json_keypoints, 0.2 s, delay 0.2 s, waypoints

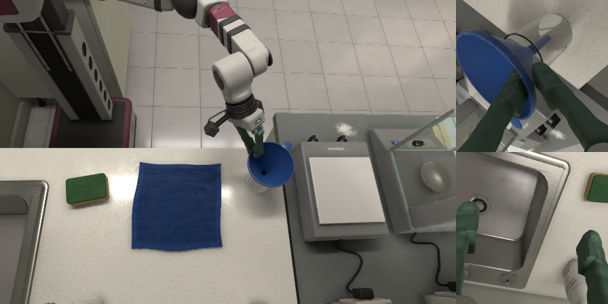R 525 52 255, 0 0 -100, 0 100 0, 100. L 441 655 136, 46 37 -81, -63 -51 -59, 3. Camera 717 487 796, -38 14 -92, 5 99 13
{"right": {"points": [524.9, 52.5, 374.6, 524.8, -7.5, 254.6, 524.9, 112.5, 254.5]}, "left": {"points": [386.3, 610.9, 233.4, 434.0, 649.4, 129.6, 448.6, 661.0, 143.2]}}

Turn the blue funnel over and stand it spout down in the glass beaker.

{"right": {"points": [524.2, 51.9, 375.0, 524.2, -8.1, 255.0, 524.2, 111.9, 255.0]}, "left": {"points": [386.4, 610.8, 225.4, 429.1, 645.2, 116.9, 453.8, 665.0, 140.0]}}
